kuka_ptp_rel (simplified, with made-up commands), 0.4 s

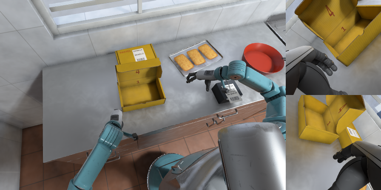R joints 33 63 -17 130 67 -79 17, 424 -269 1028, 0 0 -100, 87 50 0, 96, tips 15 -12 123, 21 104 125, 4 106 125. L joints 56 55 -44 130 56 -83 38, 445 201 1028, 0 0 -100, -92 39 0, 50, tips 15 -15 125, 21 -79 125, 5 -79 126. Torso joints 331. Base. Camera 203 222 1777, 38 -23 -89, -50 -86 1

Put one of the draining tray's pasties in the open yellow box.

R: PTP_REL {A1 0.47, A2 -0.35, A3 -0.37, A4 0.00, A5 -0.24, A6 -0.39, A7 0.17}
L: PTP_REL {A1 -0.18, A2 0.25, A3 0.11, A4 -0.14, A5 0.15, A6 0.34, A7 -0.23}
L: GRIP(49.9)
SET_base({forward -3.3, left -77.9, turn_left 5.26})
